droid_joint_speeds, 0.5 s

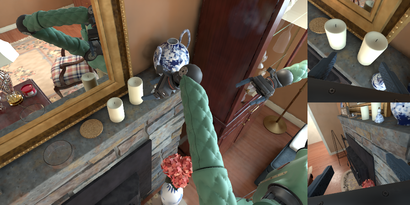R joints 147 57 -108 137 -74 14 25, 492 -11 1413, 36 91 -21, 93 -36 4, 110. L joints -11 137 40 100 -86 77 67, 731 403 1532, 67 37 -64, 48 -87 0, 89. Torso joints 616. Camera 236 808 2219, 48 -42 -77, -65 -76 1

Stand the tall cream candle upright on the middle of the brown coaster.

[0.02, 0.00, 0.00, 0.01, 0.00, 0.00, 0.01, 0.00, -0.39, 0.01, 0.21, -0.18, -0.22, 0.03, 0.12, 0.19, -0.001]
